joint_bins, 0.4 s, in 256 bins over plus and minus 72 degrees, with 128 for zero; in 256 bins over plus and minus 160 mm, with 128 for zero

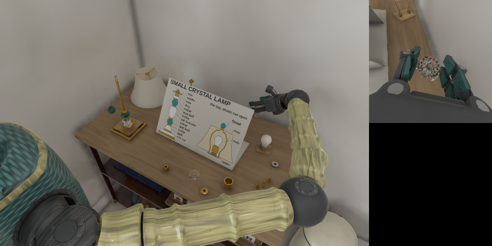R joints 90 51 81 70 137 50 -64, 968 -328 145, 35 68 -64, 89 -45 0, 54. Torso joints 565. Base. Camera 30 -544 943, 58 40 -71, 54 -84 -3

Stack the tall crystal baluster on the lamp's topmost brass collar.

137 127 128 139 126 134 135 97 128 128 128 128
